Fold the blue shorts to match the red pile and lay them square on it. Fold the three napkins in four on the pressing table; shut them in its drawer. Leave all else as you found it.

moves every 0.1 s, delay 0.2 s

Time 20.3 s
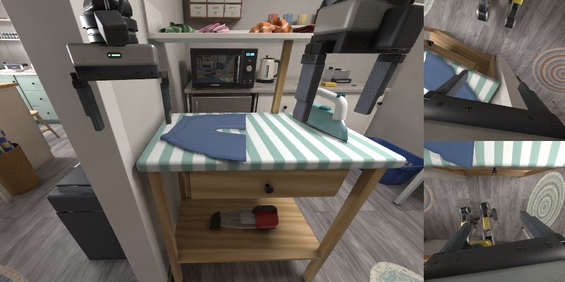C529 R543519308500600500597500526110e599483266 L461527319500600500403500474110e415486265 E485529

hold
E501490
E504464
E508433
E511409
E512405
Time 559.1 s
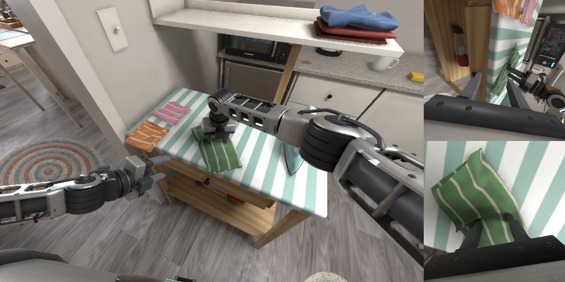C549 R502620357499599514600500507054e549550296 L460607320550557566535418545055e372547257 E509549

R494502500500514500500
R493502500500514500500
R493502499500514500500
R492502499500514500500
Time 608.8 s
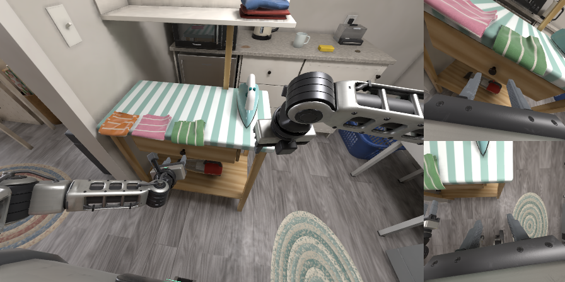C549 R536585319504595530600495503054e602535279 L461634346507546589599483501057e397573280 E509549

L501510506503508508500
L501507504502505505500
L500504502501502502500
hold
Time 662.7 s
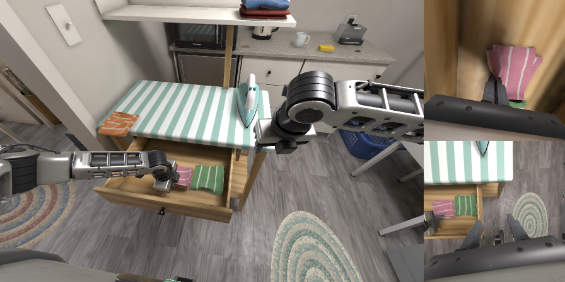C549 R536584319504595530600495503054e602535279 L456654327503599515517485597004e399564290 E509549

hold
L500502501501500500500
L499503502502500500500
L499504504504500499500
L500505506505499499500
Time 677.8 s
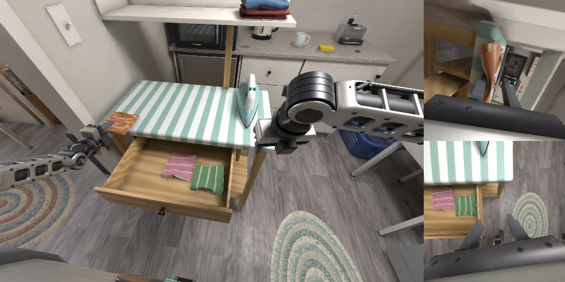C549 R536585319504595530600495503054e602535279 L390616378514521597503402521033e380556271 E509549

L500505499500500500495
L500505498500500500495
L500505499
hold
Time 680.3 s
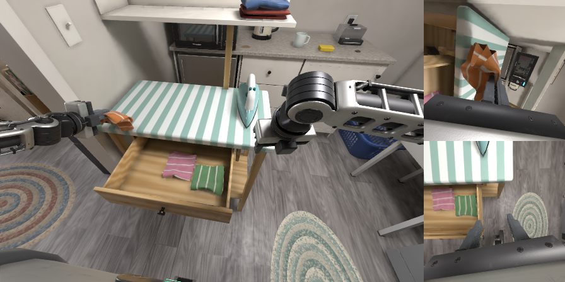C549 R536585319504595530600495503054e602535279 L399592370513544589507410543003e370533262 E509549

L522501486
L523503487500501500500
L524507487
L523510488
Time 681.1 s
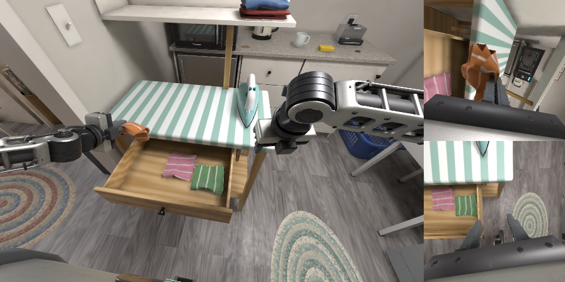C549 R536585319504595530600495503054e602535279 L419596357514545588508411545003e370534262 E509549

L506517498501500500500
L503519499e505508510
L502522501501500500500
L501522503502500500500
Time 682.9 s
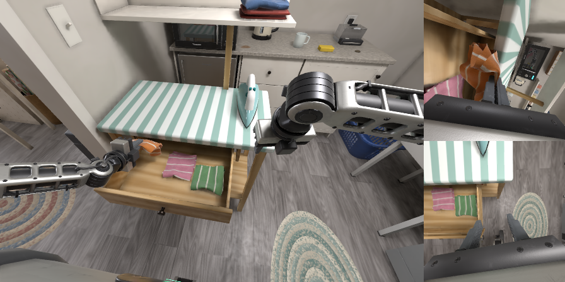C549 R536585319504595530600495503054e602535279 L425620357515541590507409540003e377549272 E509549

L499513507
L499513508501500500500
L500512509501500500500
L501510511501500500500
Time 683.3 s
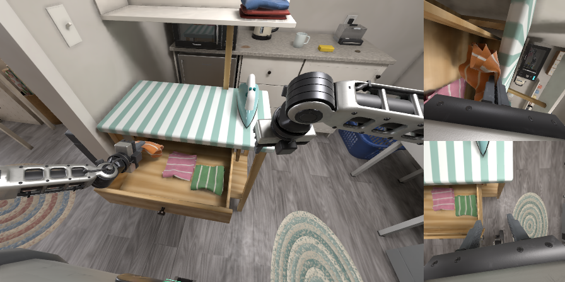C549 R536585319504595530600495503054e602535279 L425625360515540591507408539003e379553273 E509549

L502508513
L502506513501500500500
L502504511
L502503508
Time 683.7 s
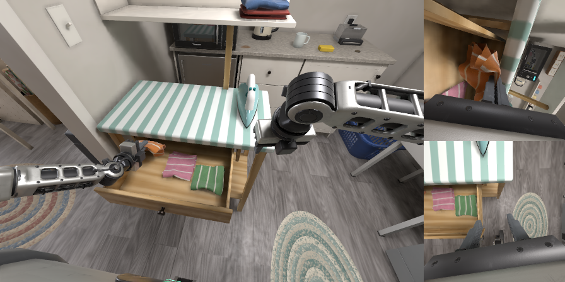C549 R536585319504595530600495503054e602535279 L425630365515538591507408538003e383557276 E509549

L501503504
L500505500498500500500
L499507497497500500500
L499507496496500501500
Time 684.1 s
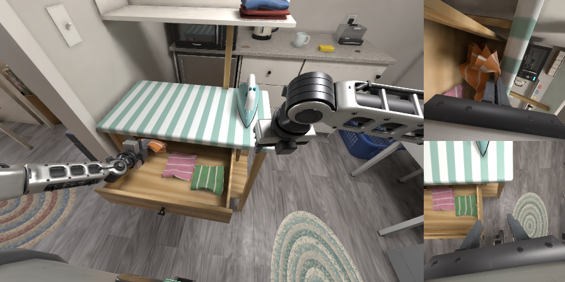C549 R536585319504595530600495503054e602535279 L426631368515538591507407537003e385559278 E509549

L499507493495500501500
L498505491494499501500
L498504489493500501500
L498504488493500501500
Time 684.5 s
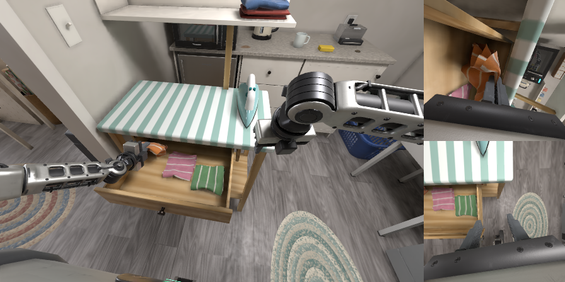C549 R536585319504595530600495503054e602535279 L425634365515544589508410544003e385559278 E509549

L498504489494500501500
L499504490493500501500
L498505490493500501500
L498505491493500501500
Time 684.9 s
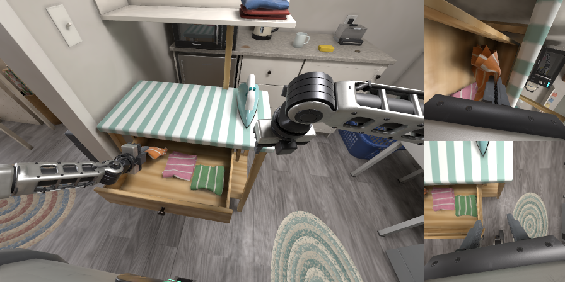C549 R536585319504595530600495503054e602535279 L425636360514553584509415552003e383556277 E509549

L499505491494500501500
L499504492494500501500
L499503494495500501500
L499502496497500501500
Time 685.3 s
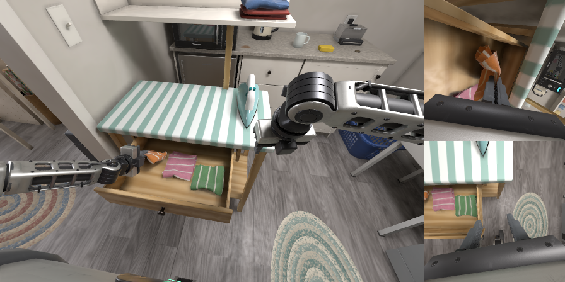C549 R536585319504595530600495503054e602535279 L424638356513561578510421561003e382553277 E509549

hold
L500500500
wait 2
L500501498499500500500
L499502496497500500500
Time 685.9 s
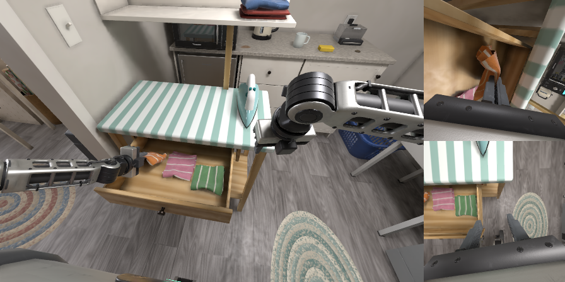C549 R536585319504595530600495503054e602535279 L424639355512564576511424564003e381552277 E509549

L499503493496500500500
L499505491495500500500
L499506490494500501500
L498506491493500501500e500493505
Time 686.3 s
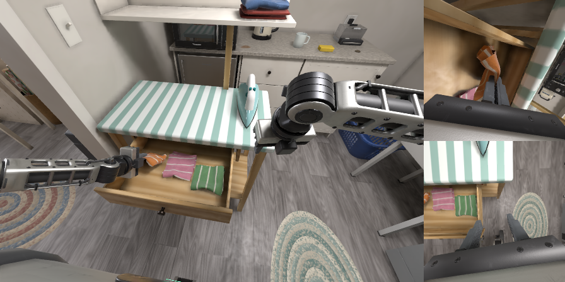C549 R536585319504595530600495503054e602535279 L423640353512567573511426566003e381551277 E509549

L498508491493500501500e501494505
L498508491494500501500e501496504
L499509491493500501500
L499509492493500501500
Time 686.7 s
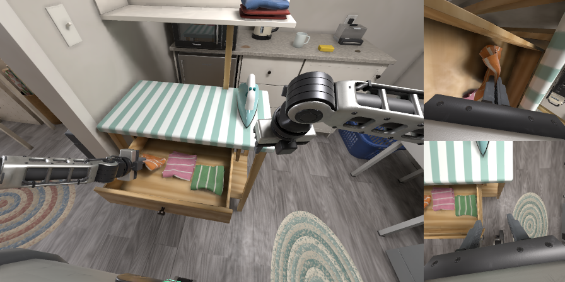C549 R536585319504595530600495503054e602535279 L423643349511574566512433573003e381549279 E509549

L499509493494500501500
L499509494494500501500
L500506496495500500500
L500505497497500500500
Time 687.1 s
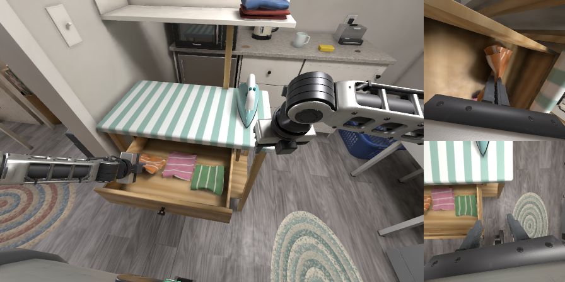C549 R536585319504595530600495503054e602535279 L422647345510580559513440579003e382548281 E509549

hold
hold
hold
hold
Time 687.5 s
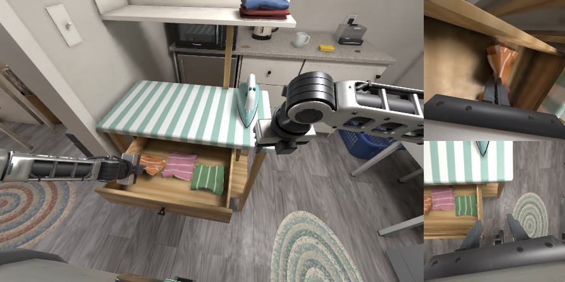C549 R536585319504595530600495503054e602535279 L422649344510583555513444582003e383548282 E509549

hold
L500501499499500501500
L500503497497500501500
L500505496496500501500
L499506496495500501500
L499506496494501501500
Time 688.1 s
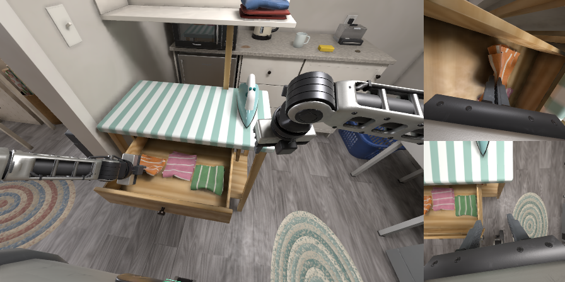C549 R536585319504595530600495503054e602535279 L422650343509585553514447584003e383548283 E509549

L500506496493501501500
L500507496493500501500
L500506497494500501500
L499504498496500501500
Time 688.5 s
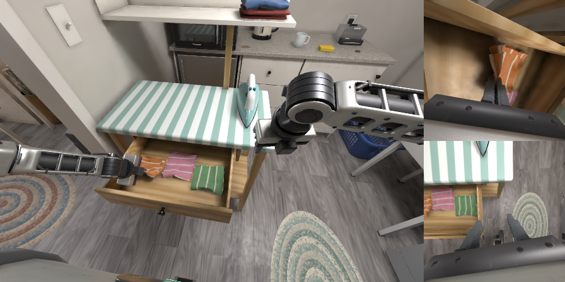C549 R536585319504595530600495503054e602535279 L422652342508589544515455588003e385546286 E509549

L499503499497500501500
hold
hold
hold
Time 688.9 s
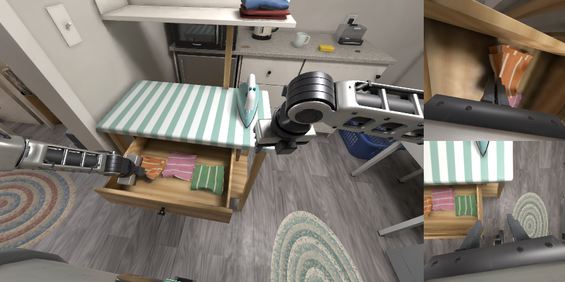C549 R536585319504595530600495503054e602535279 L421654341507592539516460590003e388545289 E509549

hold
L500501499
hold
L500500499
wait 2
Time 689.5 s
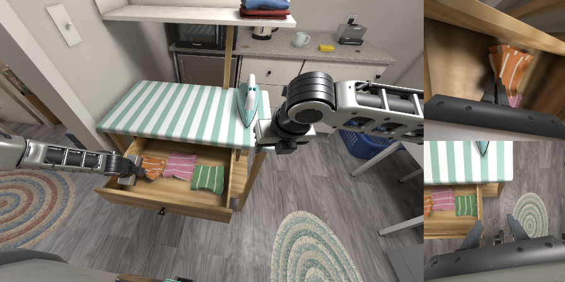C549 R536585319504595530600495503054e602535279 L421654340506592539516460590003e388545290 E509549

hold
L501499503500499500512
L502498507500499499527
L502498509
L501498508500500500516
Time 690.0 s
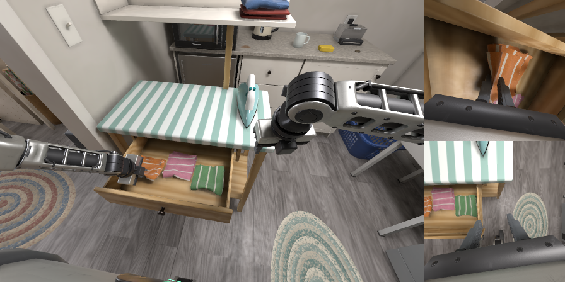C549 R536585319504595530600495503054e602535279 L422654341506592539515460591028e388545290 E509549

L501497508
L502497507e502502502
L501499504e500503499
hold
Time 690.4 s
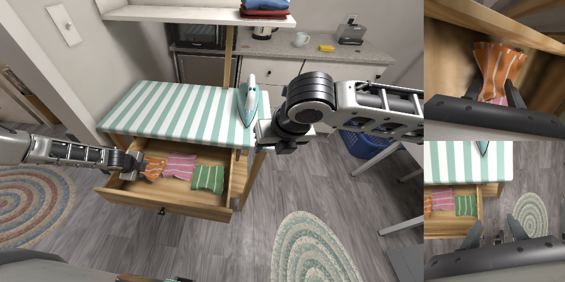C549 R536585319504595530600495503054e602535279 L422653345507592539515460591046e389545292 E509549

hold
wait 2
L500500498499500500514
L499499495499500501530
L498498491498500501500
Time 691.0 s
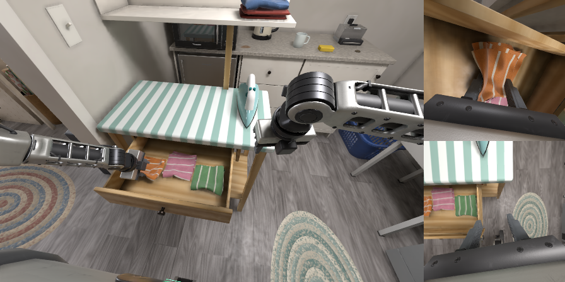C549 R536585319504595530600495503054e602535279 L422653345507592539515460591046e389545291 E509549

L498498488497500500503
L499495490
L499491492
L499486496
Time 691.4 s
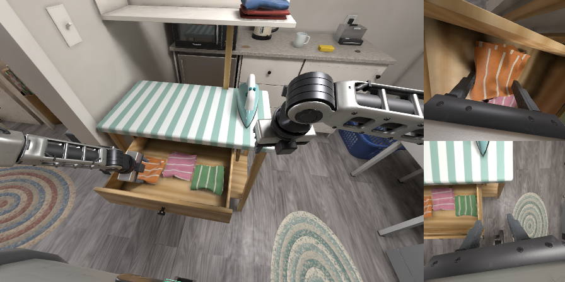C549 R536585319504595530600495503054e602535279 L422652341506593536515463592079e388544290 E509549

L500484498
L500484499502500500500
L501484500503500500496
L501484500504500499500
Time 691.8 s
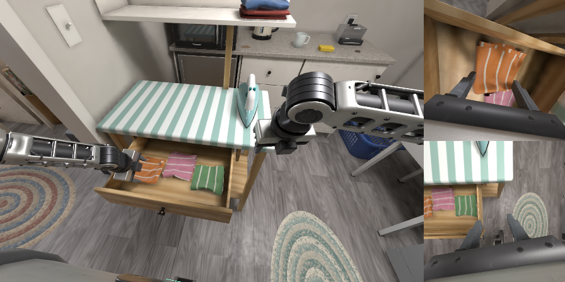C549 R536585319504595530600495503054e602535279 L421646340506593537515463592079e385540288 E509549

L502485500504500499497
L502486501503500499500
L502487501503500500500
L501490501503500500500
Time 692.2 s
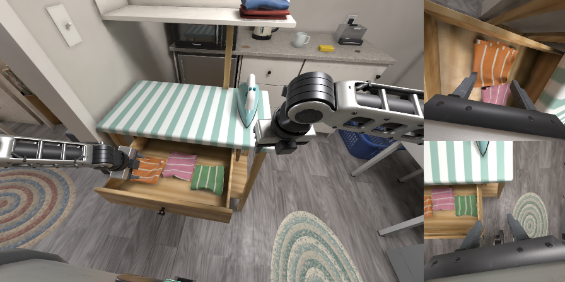C549 R536585319504595530600495503054e602535279 L422639340507591542515458589073e381538283 E509549

L501493501
L501496500
hold
hold
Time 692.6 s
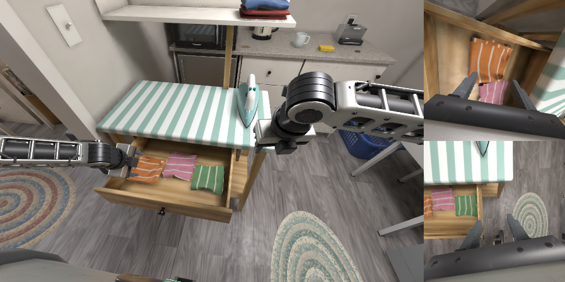C549 R536585319504595530600495503054e602535279 L423635340507589545515455588073e379537281 E509549

hold
L501494499502500499492
L502486497504500499477
L502478493507500499500
L503474490509500499483
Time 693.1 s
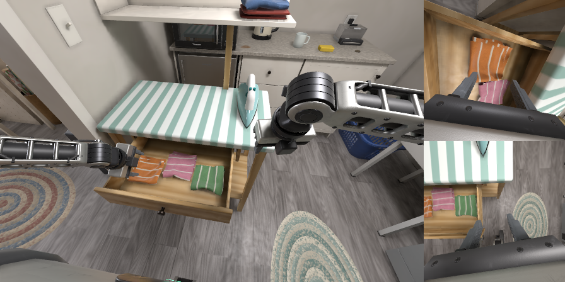C549 R536585319504595530600495503054e602535279 L423634340508589546514454587065e378536280 E509549

L504478486510500499500
L505484483510500498490
L506491479510500498500
L507496476510500499490
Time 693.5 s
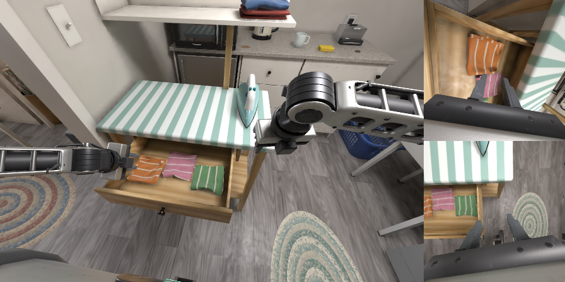C549 R536585319504595530600495503054e602535279 L424624335509582556513443581033e373534270 E509549

L508498473509501498500
L507499470509501498488
L508499469510500499500
L509499469509500499500
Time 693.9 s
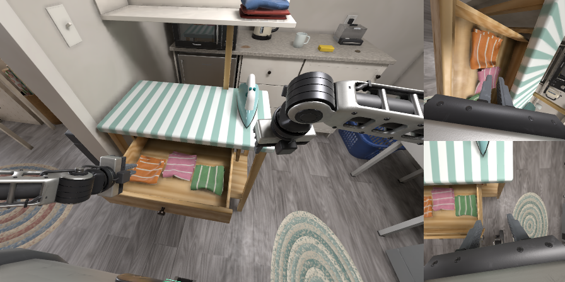C549 R536585319504595530600495503054e602535279 L427621325511573568512431572013e371535264 E509549

L509500470508500498500
L509504471508500498500
L509510470507501499500
L509515471506501499500e508527506
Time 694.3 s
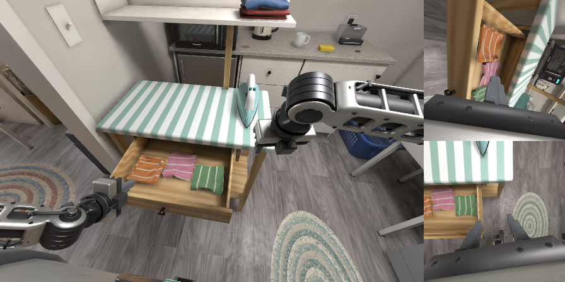C549 R536585319504595530600495503054e602535279 L430621311513563577510422562000e371537262 E509549

L509518478506500499500e510531505
L508520486505500499500
L507523495503500500500
L506526500
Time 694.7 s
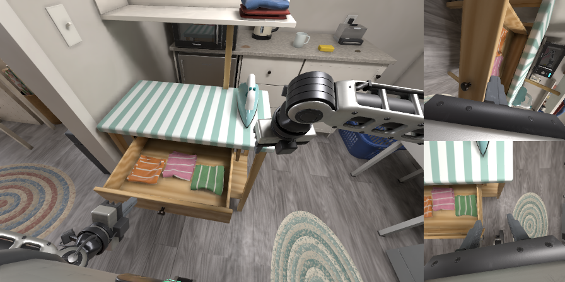C549 R536585319504595530600495503054e602535279 L434626299514554583509416554000e374548265 E509549

L505527503
L505527503
L504523503
L502516503
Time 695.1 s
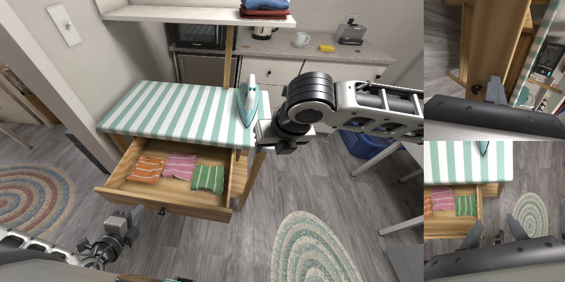C549 R536585319504595530600495503054e602535279 L437638298514552584509414551000e380559268 E509549

L501508503
hold
hold
hold
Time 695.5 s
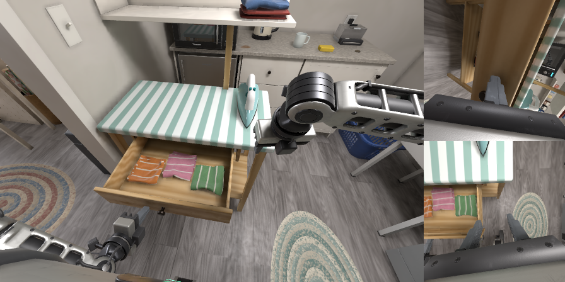C549 R536585319504595530600495503054e602535279 L438645299514552584509415551000e384564269 E509549

hold
L500500503
L501500505e502499505
L501500507
L501500507
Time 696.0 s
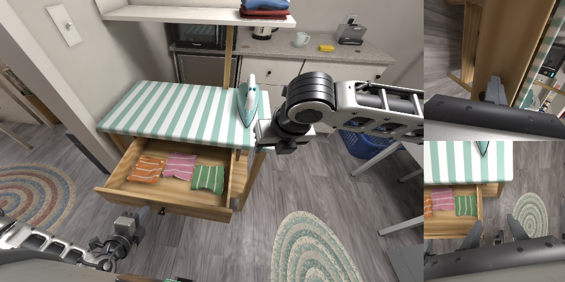C549 R536585319504595530600495503054e602535279 L438645300514552584509415551000e384564270 E509549

L501500506
L501500506
L501500508
L501500509
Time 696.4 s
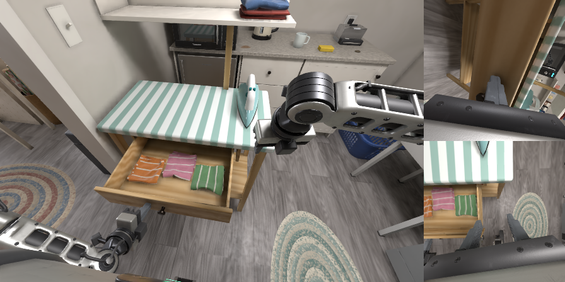C549 R536585319504595530600495503054e602535279 L439645303514552584509415552000e384564271 E509549

L501500509
L502500510
L502500513
L502500515
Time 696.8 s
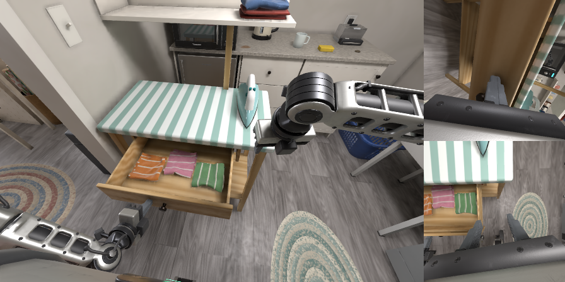C549 R536585319504595530600495503054e602535279 L440645306514552584509415552000e384563272 E509549

L503500517
L503500519
L503500520
L503500521
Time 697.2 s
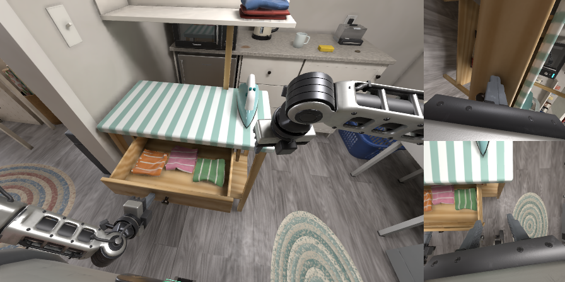C549 R536585319504595530600495503054e602535279 L441645313514552584509415552000e385563274 E509549

L503500521e505499510
L503500521
L503500521
L503500522
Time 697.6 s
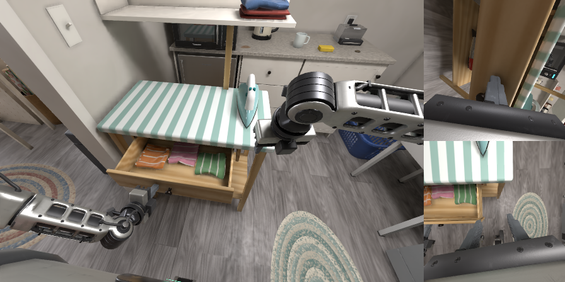C549 R536585319504595530600495503054e602535279 L442645322514552584509415552000e386562277 E509549

L503500522
L503500521
L503500521
L503500521
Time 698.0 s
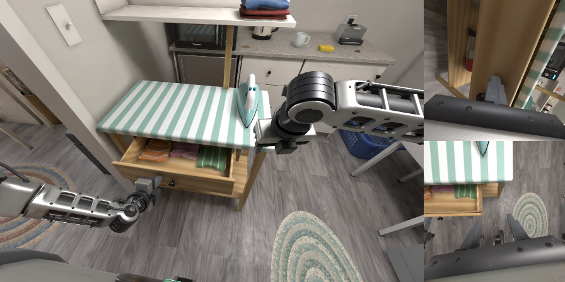C549 R536585319504595530600495503054e602535279 L444645331514552584509415552000e388562280 E509549

L503500521
L503500522e508499510
L503500521
L503500521
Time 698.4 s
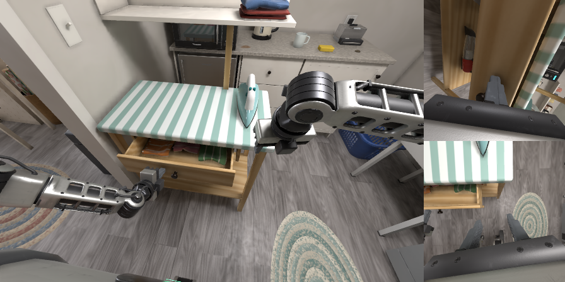C549 R536585319504595530600495503054e602535279 L445645340514552584509415552000e390562283 E509549

L503500521
L503500521
L503500521
L503500521
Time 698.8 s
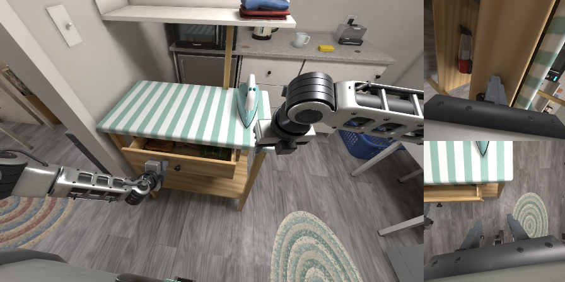C549 R536585319504595530600495503054e602535279 L447645349514552584509415552000e394562287 E509549

L503500520
L503500519e509500509
L503500516e509500509
L502500514
